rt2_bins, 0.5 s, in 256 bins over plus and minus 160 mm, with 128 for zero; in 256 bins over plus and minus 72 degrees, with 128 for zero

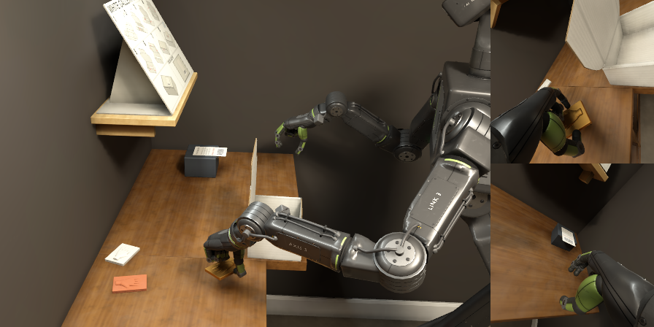R 526 -266 929, 21 -3 -98, 97 -12 21, 50, tips 15 14 124, 24 79 125, 6 79 126, -10 41 66, -22 39 60. L 532 335 852, 3 -4 -100, -86 51 -4, 31, tips 17 -16 108, 15 -80 111, 6 -45 63, -10 -42 56, -22 -41 52. Base. Camera 205 1295 1593, 26 -87 -42, -95 -30 3

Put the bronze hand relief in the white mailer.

0 128 128 128 128 128 128 122 128 128 128 128 128 128 128 128 128 128 128 128 128 128 128 117 125 130 129 128 133 213 128 128 128 128 128 128 128 128 128 128 128 128 128 128 128 128 128 128
